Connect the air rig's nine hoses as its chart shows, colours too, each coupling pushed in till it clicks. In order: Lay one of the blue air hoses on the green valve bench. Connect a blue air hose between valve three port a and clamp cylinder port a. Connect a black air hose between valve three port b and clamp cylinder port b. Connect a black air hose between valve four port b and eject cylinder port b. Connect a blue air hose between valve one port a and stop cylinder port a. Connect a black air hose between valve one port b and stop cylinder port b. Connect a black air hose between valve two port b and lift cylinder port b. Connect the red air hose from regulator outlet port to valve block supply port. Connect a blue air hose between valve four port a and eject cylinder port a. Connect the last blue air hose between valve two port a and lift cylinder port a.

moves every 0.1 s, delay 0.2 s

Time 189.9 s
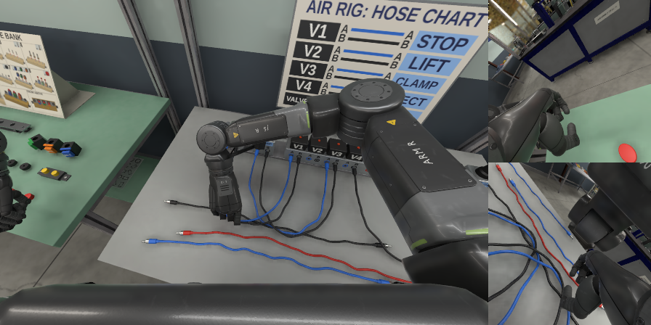C555 R491626299501600500518500402009t518530607i518564608m506543574r490541566l479539560e556556318 L345626296500600500496500600010t518471606i517435608m506457574r490459566l479461560e362550252 E500554

hold
R502499500 L502499500
hold
hold
hold
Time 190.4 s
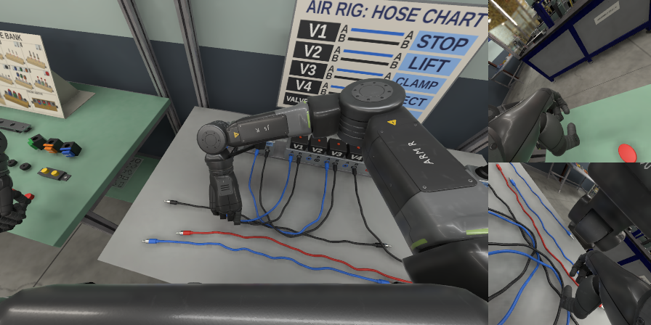C555 R492626299500600500518500402009t518530607i518564608m506543574r490541566l479539560e556556318 L345627296500600500496500600010t518471606i517435608m506457574r490459566l479461560e362550252 E500554

hold
B500498499
B499490496
B497479491
B495467486
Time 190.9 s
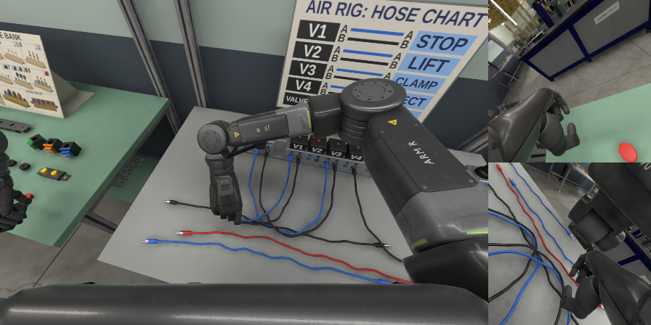C555 R493626299501600500518500402009t518530607i518564608m506543574r490541566l479539560e557556318 L346627296500600500496500600010t518471606i517435608m506457574r490459566l479461560e363550252 E500554

B494457481
B493448478
B492441475
B491436473
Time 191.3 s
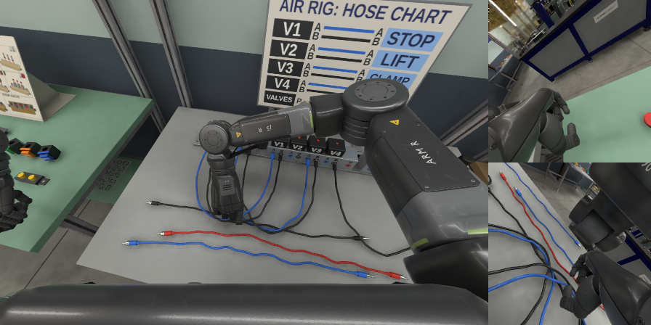C555 R493626299500600500518500402009t518530607i518564608m506543574r490541566l479539560e558556318 L346626296500600500496500600010t518471606i517435608m506457574r490459566l479461560e363550252 E500554

B490432470
B489431470
B489432471
B490435472
